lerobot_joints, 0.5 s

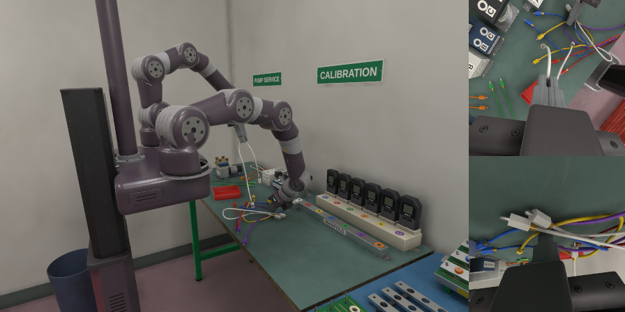R joints -12 76 15 69 72 45 28, 461 51 30, -12 66 -74, -99 -17 0, 0. L joints 21 -4 62 72 26 51 -103, 443 250 295, 14 -31 -94, -91 -41 0, 4. Torso joints 818. Base. Camera -95 -831 533, 40 88 -25, 90 -42 -5
{"right_j1.pos": -12.3, "right_j2.pos": 76.2, "right_j3.pos": 15.3, "right_j4.pos": 69.0, "right_j5.pos": 71.9, "right_j6.pos": 44.9, "right_j7.pos": 28.3, "right_grip.pos": 0, "left_j1.pos": 20.5, "left_j2.pos": -3.5, "left_j3.pos": 61.9, "left_j4.pos": 71.7, "left_j5.pos": 26.2, "left_j6.pos": 51.3, "left_j7.pos": -103.0, "left_grip.pos": 4, "t1.pos": 818.4, "forward.pos": 0.0, "left.pos": 0.0, "turn_left.pos": 0.0}

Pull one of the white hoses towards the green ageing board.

{"right_j1.pos": -12.4, "right_j2.pos": 76.5, "right_j3.pos": 15.3, "right_j4.pos": 68.9, "right_j5.pos": 71.9, "right_j6.pos": 44.8, "right_j7.pos": 28.5, "right_grip.pos": 0, "left_j1.pos": 20.6, "left_j2.pos": -3.5, "left_j3.pos": 61.8, "left_j4.pos": 71.7, "left_j5.pos": 26.1, "left_j6.pos": 51.4, "left_j7.pos": -103.0, "left_grip.pos": 1, "t1.pos": 818.2, "forward.pos": 0.0, "left.pos": 0.1, "turn_left.pos": 0.0}
